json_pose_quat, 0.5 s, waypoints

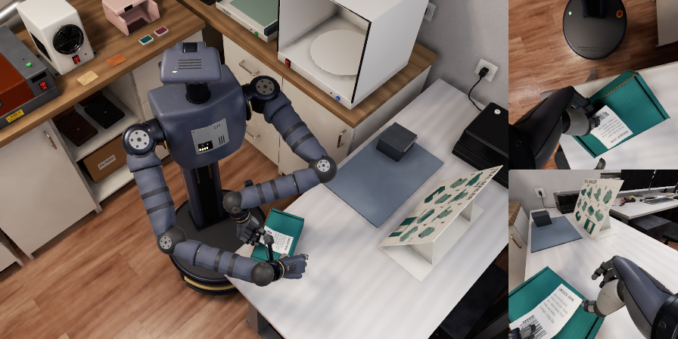R 526 105 909, -53 28 -80, 48 88 -1, 27, tips 15 17 125, 15 76 125, 6 43 74, -10 40 66, -21 39 60. L 402 56 892, 61 55 -57, 44 37 82, 0, tips 15 -42 124, 20 -53 125, 4 -51 125, -13 -49 122, -28 -51 110. Base. Camera 1079 -300 2418, -51 24 -82, 45 89 -1
{"right": {"position": [0.526, 0.105, 0.909], "rotation": [0.306, -0.235, -0.919, -0.075], "gripper": 0.027, "thumb": [0.015, 0.017, 0.125], "index": [0.015, 0.076, 0.125], "middle": [0.006, 0.043, 0.074], "ring": [-0.010, 0.040, 0.066], "little": [-0.021, 0.039, 0.060]}, "left": {"position": [0.402, 0.056, 0.892], "rotation": [0.185, 0.368, 0.807, 0.424], "gripper": 0.000, "thumb": [0.015, -0.042, 0.124], "index": [0.020, -0.053, 0.125], "middle": [0.004, -0.051, 0.125], "ring": [-0.013, -0.049, 0.122], "little": [-0.028, -0.051, 0.110]}, "base": [0.000, 0.000, 0.000]}

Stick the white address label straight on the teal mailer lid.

{"right": {"position": [0.525, 0.107, 0.908], "rotation": [0.300, -0.233, -0.922, -0.075], "gripper": 0.028, "thumb": [0.014, 0.017, 0.125], "middle": [0.006, 0.043, 0.075]}, "left": {"position": [0.402, 0.056, 0.888], "rotation": [0.185, 0.368, 0.808, 0.422], "thumb": [0.016, -0.061, 0.115], "index": [0.020, -0.042, 0.120], "middle": [0.004, -0.048, 0.123]}}
